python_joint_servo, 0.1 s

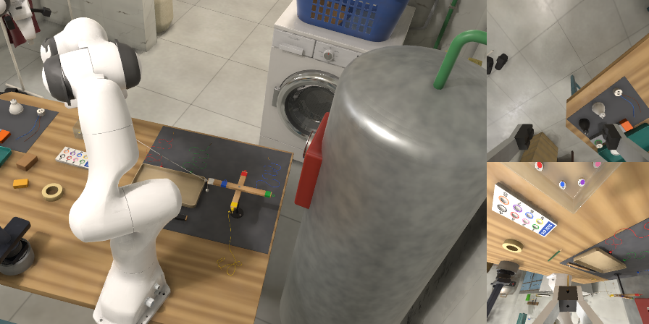R joints 42 33 -4 94 2 85 -186, 497 -5 163, -41 -33 -85, 69 -72 -5, 0. L joints -64 67 84 97 -68 79 -189, 722 419 227, 6 -2 -100, -62 -79 -2, 80. Camera -525 -775 1218, 68 17 -72, 32 -95 7
right.servo_j([0.735, 0.579, -0.062, 1.640, 0.027, 1.480, -3.255])
right.gripper.move(0.000)
left.servo_j([-1.124, 1.169, 1.473, 1.684, -1.188, 1.376, -3.291])
left.gripper.move(0.080)

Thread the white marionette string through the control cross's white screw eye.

pass
